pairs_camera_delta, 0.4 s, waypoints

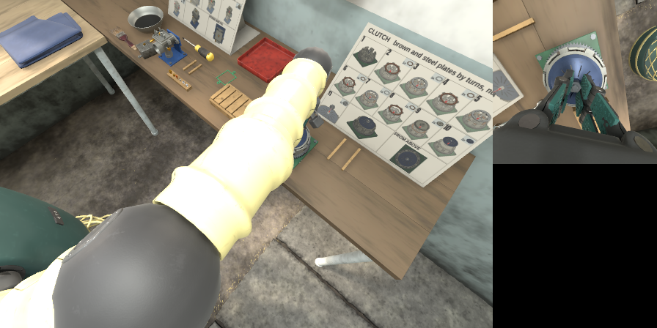R 142 -108 706, 1 42 91, -98 17 -6, 15. Base. Camera 691, -2 -42 -91

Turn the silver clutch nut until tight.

position x=+0 y=+1 z=+0 rotation rx=+0.0 ry=+0.0 rz=-0.1 grip=+19 | base forward=+0 left=+0 turn_left=+0.0
